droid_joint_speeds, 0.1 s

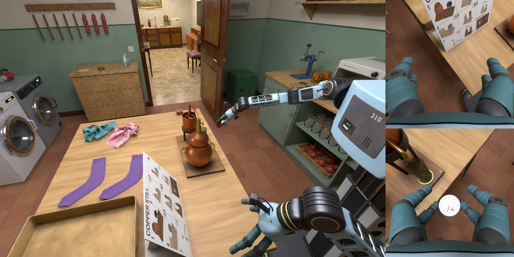R joints 7 60 -13 80 35 -51 134, 521 -583 160, 49 -35 -80, -58 -82 0, 62, tips 18 -40 131, 19 39 131, -19 27 131, -19 -28 131. L joints 22 33 -2 113 -136 93 -92, 551 279 343, 56 -22 -80, -35 -94 1, 112, tips 19 74 127, 19 -73 127, -19 -73 127, -19 73 127. Torso joints 814. Base. Camera 671 550 867, 5 -82 -57, -100 -5 -2

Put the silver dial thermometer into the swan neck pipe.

[0.25, 0.00, -0.03, 0.41, 0.00, -0.47, 0.00, 0.44, 0.000, 0.000, 0.000, 0.000, 0.000, 0.000, 0.000, 0.000, 0.000, 0.000, 0.000, 0.000, 0.00, 0.00, 0.00, 0.00, 0.00, 0.00, 0.00, 0.00, 0.000, 0.000, 0.000, 0.000, 0.000, 0.000, 0.000, 0.000, 0.000, 0.000, 0.000, 0.000, 0.000, 0.000, 0.000, 0.00]
